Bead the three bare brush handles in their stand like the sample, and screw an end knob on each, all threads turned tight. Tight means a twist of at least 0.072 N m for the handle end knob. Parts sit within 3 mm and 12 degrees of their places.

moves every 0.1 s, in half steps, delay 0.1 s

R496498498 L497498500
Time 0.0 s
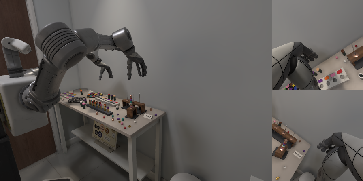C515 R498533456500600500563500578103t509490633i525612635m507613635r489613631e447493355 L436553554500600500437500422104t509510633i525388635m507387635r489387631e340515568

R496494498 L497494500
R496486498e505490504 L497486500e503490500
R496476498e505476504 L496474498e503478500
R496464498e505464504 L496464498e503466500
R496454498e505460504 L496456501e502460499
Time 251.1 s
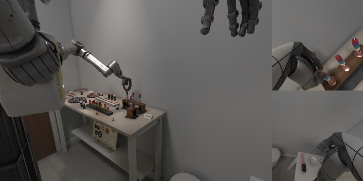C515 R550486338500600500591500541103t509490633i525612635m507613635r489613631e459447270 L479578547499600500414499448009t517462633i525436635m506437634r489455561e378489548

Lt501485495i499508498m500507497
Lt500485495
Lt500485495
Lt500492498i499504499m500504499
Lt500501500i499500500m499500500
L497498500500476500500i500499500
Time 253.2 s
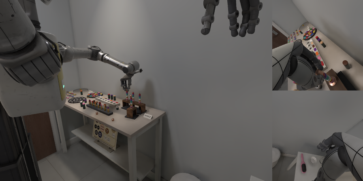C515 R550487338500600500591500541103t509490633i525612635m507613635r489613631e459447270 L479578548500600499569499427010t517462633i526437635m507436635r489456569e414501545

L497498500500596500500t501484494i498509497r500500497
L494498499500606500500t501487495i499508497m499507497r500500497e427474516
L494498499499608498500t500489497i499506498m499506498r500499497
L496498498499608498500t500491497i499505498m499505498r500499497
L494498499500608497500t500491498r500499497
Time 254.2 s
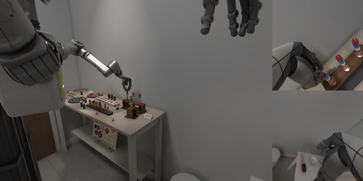C515 R550486338500600500591500541103t509490633i525612635m507613635r489613631e459447270 L479578548498600500414499448009t517462634i525436635m506436635r489455561e378489548

L498496501499486498500t500501500i500499500m499500500r500501501
L499498498497436500500m500499500e525514503
L500498497499404498500t500501500i500499500m500499500
L502496496500394500500i500499500m500498500
L500498497501392502500t499504500i500496500m500495500e590528502
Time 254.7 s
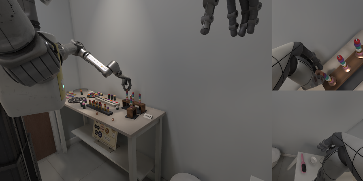C515 R550486338500600500591500541103t509490633i525612635m507613635r489613631e459447270 L479578548500600499428500431013t516464634i526435635m506435635r489455562e380491549

L500500497501392502500m500496500
L502498499501392502500i500498500
Re501502502 L499498498500392503500i500499500r500501503e599528488
L499498498501392504500t501495500i500502500m501503500r500501510
L499498498501392504500i500504500m501504500
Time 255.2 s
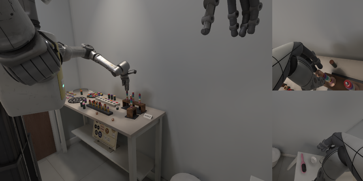C515 R550487338500600500591500541103t509490633i525612635m507613635r489613631e459446270 L479578548502600499518498402021t516468634i526431635m506430635r489456562e402498548

L500498497501416504500m501505500e567518482
L499498496501458502500t500499500i500499500m501500500
L496498498501490502500t501492497i499502499m500503498r500500499
Lt502484495i499506498m500507497r500500497
L497498500500524500500t502481493i499509497m499509496
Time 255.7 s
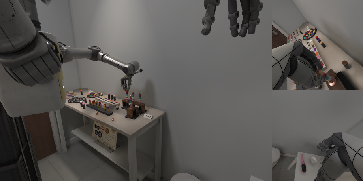C515 R550487338500600500591500541103t509490633i525612635m507613635r489613631e459446271 L480578548500600500569500427013t516463634i525433635m507434635r489456571e414501545

L500498500500564500500t502480493i499510497m499511496r500500497
L497498500500596500500t502480492i498511496r500500497
L494498499500606500500t501480492m500511495r500500497e425474517
L494498499499608498500t501482493i498510497m500509496r500499497
L494498499500608497500t501484494i498509497r500499497
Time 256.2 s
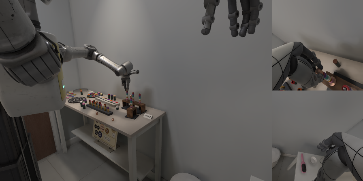C515 R550487338500600500591500541103t509490633i525612635m507613635r489613631e459446271 L480578548499600500516500401008t517459633i526435635m506436635r489456566e403498548

L494498499500608497500t500485494m500508496r500499497
L496498501499608498500t500486495i499508497m500507497r500499497e414470500
L497498500499608498500t500488496i499508498m500506498r500499497
L496496501498608497500t500488496i499507498r500499498
L496496501498584497500t500488496r500499499
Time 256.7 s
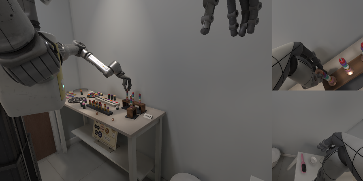C515 R550486338500600500591500541103t509490633i525612635m507613635r489613631e459447271 L479578548499600500426499432008t517460633i526435635m506436634r489454561e381491549

L497496502499542496500t499489496m500505498
Lt499490497i499506498
Lt499491497i499505498m500504498
Lt499492497
Lt499496498i499503499m500502499
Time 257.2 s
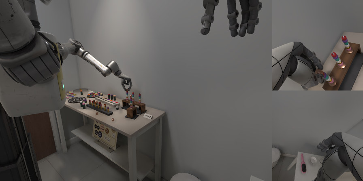C515 R550487338500600500591500541103t509490633i525612635m507613635r489613631e459447271 L479578548500600500406500465009t517460633i526435635m506436635r489454560e376488548

Lt500499500i500500501m500500501
L499496498500478500500t500500501i500499500m500499500
L499498496498440501500t500501500m500499500e528514504
L499500496498412501500i500499499m500499499
L502498496500402500500t500501499i500499500m500499500
L500498497501400502500t500503499i500496500m500496500e578526503
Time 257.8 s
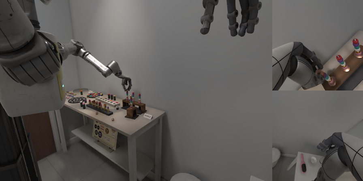C515 R550486338500600500591500541103t509490633i525612635m507613635r489613631e459446271 L479578548500600499426499433013t516463634i526433635m506434635r489454560e380491549

L502498496501400502500
L502498499502402503500t500502500i500498500m500498500
L502500499501402504500i500501500e594526491
L500498497500402503500t500502501i500501500m500499500r500502505
L500498497501402502500t499503501m501499500r500501506
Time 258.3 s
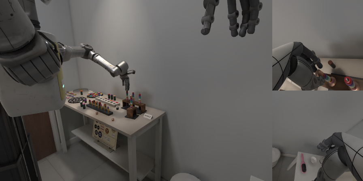C515 R550487338500600500591500541103t509490633i525612635m507613635r489613631e459446271 L480578548501600499507499400019t516466633i526430635m506431635r489454560e400497548

L499498498502422503500i500499501r500501506
L499498498501460504500r500501506
Lt500501500e519498495
Lr500501503
hold
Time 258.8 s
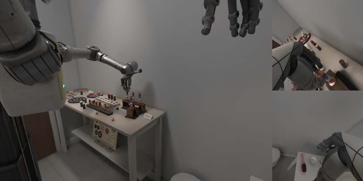C515 R550487338500600500591500541103t509490633i525612635m507613635r489613631e459446271 L480578547500600500557500418023t515469634i526430636m507430635r489456570e412501545

Lr500500501
Lt500497500i500505499m500503500
L497502500t501496500i500506499m500504500
Lt501496500i500506500m500504500
Lt501496500m500504500
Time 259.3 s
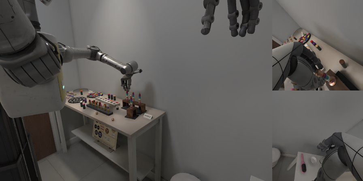C515 R550487338500600500591500541103t509490633i525612635m507613635r489613631e459447271 L480578547500600500557500418018t516467634i526434635m507432635r489456571e412501545

L497498500499502498500t501497500i499502500m500504500
Lt500495499i499503499m500503499
L497498500502520499500t502482493i498509496m499508496r500500497
L497498500502552499500t503471487i497514494m499512493
L494498499500578500500t502475489i498512495m499511494r500500497
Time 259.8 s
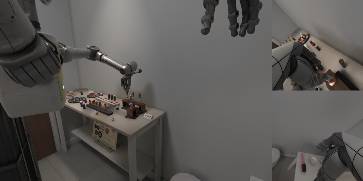C515 R550487338500600500591500541103t509490633i525612635m507613635r489613631e459447271 L480578547500600500552500414010t516463634i525437635m507436635r489456571e411500546

L493498498500586500500t502476490i498513495m500512494r500500497e437480513
L493498498499586498500t502475490i498514495m500512495r500500497
L494498499499588498500t502476490r500500497
L496498501499588498500t501477491i497512496r500499497
L496498501500588497500t501481492i497511496m500510496r500499497e426474501
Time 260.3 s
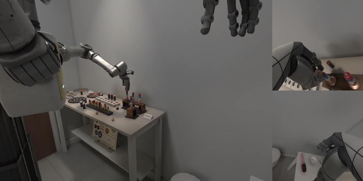C515 R550486338500600500591500541103t509490633i525612635m507613635r489613631e459447271 L479578547499600500479500402006t517460633i526438635m506437634r489456565e394496549

L496498501500588497500t500483493i497510496m500509496r500499497
L496498501499588498500t500485495i498509497m500507497r500499497
L496498501499568498500t499487495
L496498501499534498500t499487495i499509497r500499499
L497498500499510498500t499487496
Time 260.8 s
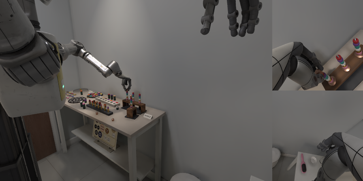C515 R550486338500600500591500541103t509490633i525612635m507613635r489613631e459447271 L479578547500600500418500442008t517461633i525437635m506437634r489454561e378490548

Lt499487496
L497498500t499485495
Lt499492497i499504498m500504498
Lt500500499i499500500m500500501
L497498500500498500500t500501500i500499500m500499500
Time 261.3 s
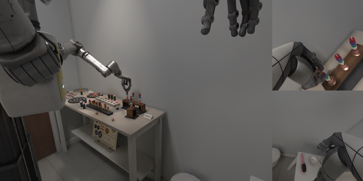C515 R550487338500600500591500541103t509490633i525612635m507613635r489613631e459447271 L479578547500600500416500446008t517461633i526437635m506437634r489454560e377490548

Lm500499500
L499500498500474500500t500501500i500499500m500499500
L500500497498434501500m500498500e548518504
L503498498500404500500t499504500i500496500m500495500
L505496496500392500500
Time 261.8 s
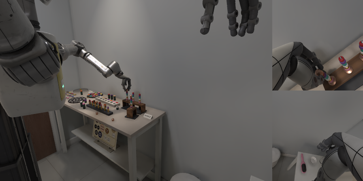C515 R550486338500600500591500541103t509490633i525612635m507613635r489613631e459447271 L479579548500600499437499422013t516464633i526435636m506434635r489454560e381491549

L502498496501392502500i500497500r500501501e600526496
Re503500500 L500498497501392502500i500497500r500502505
L502498499501390502500t500498501i499505500m501503501r500503511
L500498500500390503500t500497501e592528482
L502494499501416504500m501504500
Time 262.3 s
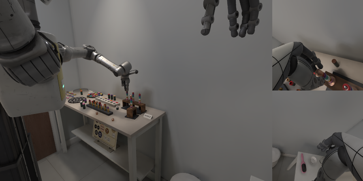C515 R550487338500600500591500541103t509490633i525612635m507613635r489613631e459446271 L480579547502600499531498405018t516466634i526433636m507432635r489457568e403499548

L500496497501460504500t500499500i500501500m500501500
Lt501491497i499505498m500505498r500499499
Lt502480493i498510497m499510496r500500497
L496498501500518500500t503473489i498514495m499514494
L497498500500550500500t502474490m499513494r500500497
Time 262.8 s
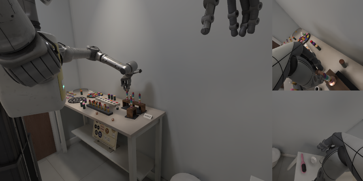C515 R550486338500600500591500541103t509490633i525612635m507613635r489613631e459447271 L480578547500600500555500416009t517462634i525438635m507435635r489457570e412501545

L496500498500574500500t502475490r500500497
L496498498500582497500t501479491i498509496r500500497e438478515
L494498499500582497500t501482493i498507497m500511495r500499497
L494498499499584498500t500485495i498506498m500510496r500499497
L494498499499584498500t500487495m500509496r500499497
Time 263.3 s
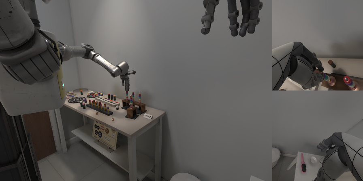C515 R550486338500600500591500541103t509490633i525612635m507613635r489613631e459445270 L479579547500600500491500400006t517459633i526440634m506435635r489456565e399497548

L494498499500584497500t500488496i499505498r500499497
L496498501500566497500t499489496m501508496
L496498501499534498500t499490497r500499498
Lt499490496i498508497m501506497r500499499
Lt499489496r500499499
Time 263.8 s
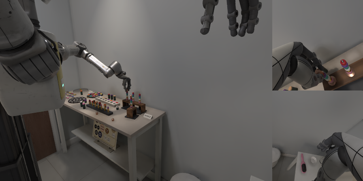C515 R550486338500600500591500541103t509490633i525612635m507613635r489613631e459446270 L479579547500600500442500418008t517461633i526437635m506436634r489455561e384493549

Lt499488496m500506498
Lt500494498i499504499m500503499
L497496500500500500500t500499500i501500500m501500500
L497498500500498500500t500501500i500499500m500499500
Lm500499500
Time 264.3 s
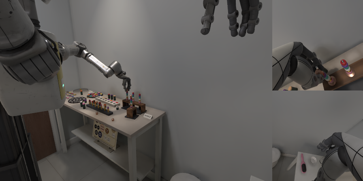C515 R550487338500600500591500541103t509490633i525612635m507613635r489613631e459446270 L479578547500600500443500418010t517462634i527436636m506436635r489454560e384493549

L499498498500498500500t500501500i499499500m500499500
L499498498500498500500m500498500
L499498498500480500500t499504500i500495500m500494500r500501501e520502500
L499498498500446500500t499508500i500491500m500491500r500502505
L502498499500422500500t500498501i499504500m501499501r500503511
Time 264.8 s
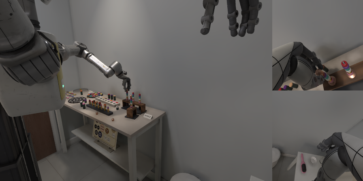C515 R550487338500600500591500541103t509490633i525612635m507613635r489613631e459446271 L479579547501600499453500412017t516465634i526433636m506431635r489454561e385493549

L503496500501414502500t501496501i499506500m501499501e584518494
L502498499501432502500m501499500
L500498497501466502500m500501499
L496498498t501486495i499507497m500508497r500499499
Lt503474489i498513495m499515495r500500497
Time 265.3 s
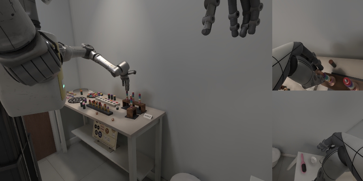C515 R550487338500600500591500541103t509490633i525612635m507613635r489613631e459446271 L480579547501600499504499400014t516463635i526436636m507429635r489457571e400497548

Lt502479491i498510496m499511496
Lt501482492i498508497m499511496r500500497
L499498498500520500500t501481492i498508497m500512495r500500497
L497498500500556500500t501480492m500513495r500500497
L494498499500580500500t501478490i498510496m500514494r500499497
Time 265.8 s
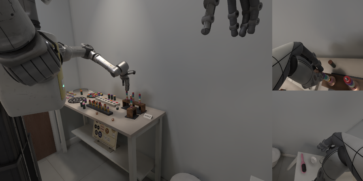C515 R550487338500600500591500541103t509490633i525612635m507613635r489613631e459446271 L480579547500600500493500400005t517457633i525440634m506432634r489457567e399497548

L493498500499588498500t502475488i498511495m500515494r500499497
L493498500500570497500t501487495i499504498m500508497r500500499
L496496501500536497500t499503501i501493503m500501500r500501502
L498498501499510498500t499504501m500501499
L500498500i501495502m500501499
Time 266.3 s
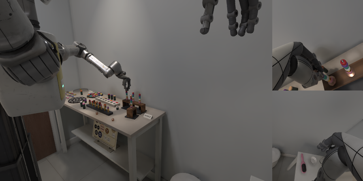C515 R550486338500600500591500541103t509490633i525612635m507613635r489613631e459446271 L479578547500600500442500418004t518456632i524443633m506430635r489457565e384493549

Lt500502500i501497500m500500499
Lt500502500i500497500m500499499
Lt499506500i500494500m500495499
Lt498513501i500490501m500492500r500500502
Li500491501m500494501r500500504
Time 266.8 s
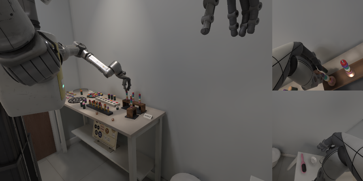C515 R550486338500600500591500541103t509490633i525612635m507613635r489613631e459446271 L479578547500600500443500418015t517462633i525436634m506427634r489457566e384493549

Lt499507501i500494501m500498501
Li500497501r500500503
Lm501502500
Lm501503500
hold
hold
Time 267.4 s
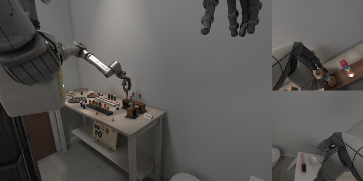C515 R550487338500600500591500541103t509490633i525612635m507613635r489613631e459446271 L479578547500600500442500418030t515472634i525427636m507425635r489457571e384493549

L499498498500454500500t500498500i500502499m500502500e543506500
L500498500500408500500t500499500m499500500
L503498498501392502500t500492498i500505499m499503499r500499499
L503500498501390502500t500500501i500500501m500501500r500499500e600532489
L502498499501390502500t500498501i500503501m500504501r500500501
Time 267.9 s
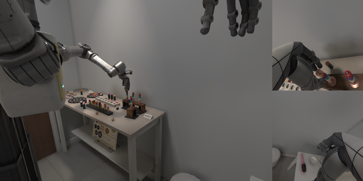C515 R550487338500600500591500541103t509490633i525612635m507613635r489613631e459447271 L479578548501600499491499400025t515469634i525430635m506427635r489457571e396497549

L500496497500396503500t500499501i500504500m500506501e587522482
L498498497501434504500t501495500i500506500m500504500
Lt501495500i500505500m500505500
Lt500497500i500501500m500502500
L497498500t501489497i499506498m500507498r500500498
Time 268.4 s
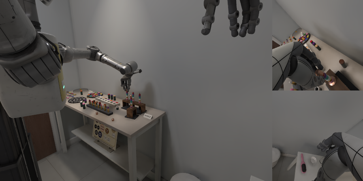C515 R550487338500600500591500541103t509490633i525612635m507613635r489613631e459447271 L480578547500600500557500417014t516464634i525435636m507433635r489457572e412501546

Lt502479492i498510496m500510495r500500497
L500498500500506500500t502477491i498512496m499511495r500500497
L499498498499534498500t502479492m499511495r500500497
L496498498499564498500t501481493r500500497
L492498499500580500500t501481493m500510496r500500497
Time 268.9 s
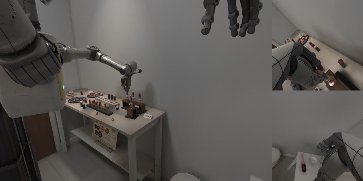C515 R550487338500600500591500541103t509490633i525612635m507613635r489613631e459447271 L480578547500600500548500412008t517461633i525437635m506436635r489457568e410501546

L494498499502582499500t501482493i499510496m500509496r500499497e437480513
L494498499500584497500t501484494i499509497m501507497r500499497
L496498498499584498500t500485495m501506498r500499497
L494498499499584498500t500486495i498509497m501505498r500499497
L496498501499578498500t500487496i498509497m500504499e436472501
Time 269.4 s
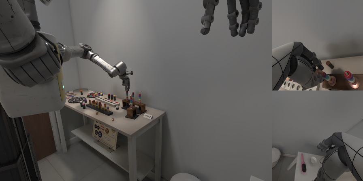C515 R550486338500600500591500541103t509490633i525612635m507613635r489613631e459447271 L479578547500600500476500403008t517461634i527436636m506438634r489456563e393496549

L497496500499550498500t500489496i498509497m500501499r500499498
L499496498499520498500t500490497i498508497r500499499
Lt499492497m500499500r500499499
L499496498t499492498i498509497
Lt500494498i498507498
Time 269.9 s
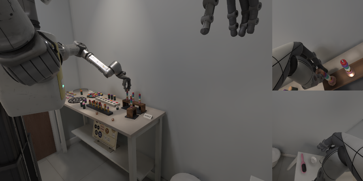C515 R550487338500600500591500541103t509490633i525612635m507613635r489613631e459446271 L479579547500600500442500418008t517461634i526435636m506439634r489454561e384492549

Lt500498500i499502500m500501500
L497498500500498500500t500500499i500499500
Lt500501500m500500499
L499498498500490500500i500499499m500499499
L499498498500454500500i500499500m500498500
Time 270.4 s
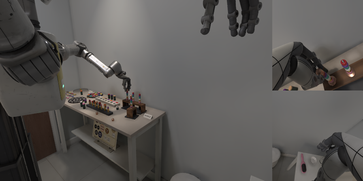C515 R550486338500600500591500541103t509490633i525612635m507613635r489613631e459446271 L479579547500600500444500417011t516463634i526434636m506438634r489454560e384492549

L502498499500416500500t500502500i500497500m500497500
L503498498500396500500t499506500i500494500m500493501r500501503
L503498498501390502500t500500501i499503499m501499501r500503511e600528489
L502498499502390503500t500495499m501501500
L502496499502398503500t502480494i498512497m500509497r500501505
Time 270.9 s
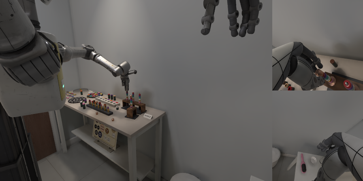C515 R550487338500600500591500541103t509490633i525612635m507613635r489613631e459446271 L480579548501600499521499402017t516466634i526432635m507433635r489456567e401498548

L499496498500436503500t500498500i500501500m500501500r500500502e550512487
Lt500496499i500502499m500502499
Lt501483494i498508498m499508497r500500498
L494498499501506502500t503469486i497514495m499515493
L497498500500534500500t503469485i497515494m499515492r500500497
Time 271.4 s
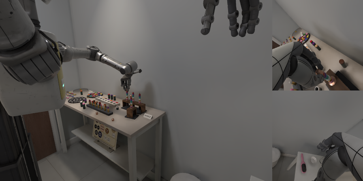C515 R550487338500600500591500541103t509490633i525612635m507613635r489613631e459446270 L480578547500600499556499417009t517460633i525436635m507435635r489457570e411501546

L497498500500564500500t503471487m499515493r500500497
L496496498502578499500t502474488r500500497
L493498498502582499500t502474489i498514495m500513494r500499497e438476512
L494498499499584498500t502476489r500499497
L494498499499584498500t501477490i498513495m501511495r500499497
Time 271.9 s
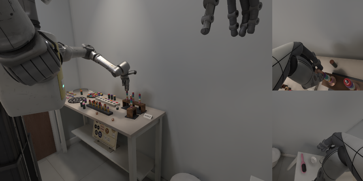C515 R550487338500600500591500541103t509490633i525612635m507613635r489613631e459446270 L479578547500600500498500400006t517458633i525436635m505437634r489456565e401498548

L496498501499584498500t501479491i498513495m501510495r500499497
L496498501499578498500t500481492m500508496
L496496498499550498500t500482493i498513495m500507497r500499498
L497496500500520497500t500483493m500504498r500499499
L499496498t500484494m501503499r500499499
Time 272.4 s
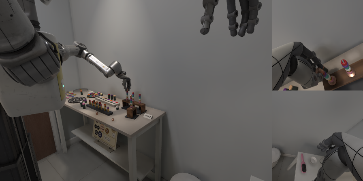C515 R550486339500600500591500541103t509490633i525612635m507613635r489613631e459447271 L479579547500600500443500418006t517459633i527433635m506440633r489454561e384493549

Lt499484494
Lt499485494
Lt499484494m500502499
Lt500492497i498507498m500501499
Lt500499500i500501500m500499500
L499498498498498501500t500501500i500499500
Lm500499500
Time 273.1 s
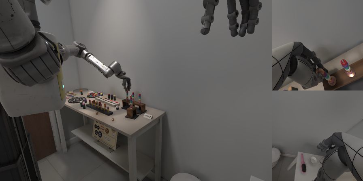C515 R550486338500600500591500541103t509490633i525612635m507613635r489613631e459447271 L479578547501600500442500418008t517460633i527433636m506440633r489454560e383493549

L499498498500498500500t500500499i500499499m500498500
Lt500501499
L499498498500478500500t499505500i500495500m500493501r500500501
L500498500500446500500t498509500i499494500m500489501r500502505e554510499
L502498499500422500500t500500502i498503501m500500502r500503511
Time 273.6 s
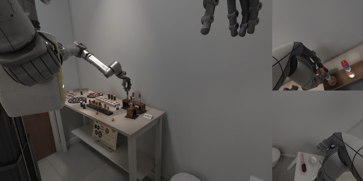C515 R550486338500600500591500541103t509490633i525612635m507613635r489613631e459447271 L479578547501600499448500414013t516463633i527430635m506436633r489454560e385494549

L502500499501414502500t500498501i499509500m500502501
L500500497500432503500i499512500
L500498497501466502500t501496500i500505500m500504500
L496498498501492502500t500499500m501500500
Lt501487496i499505498m500505498r500500498
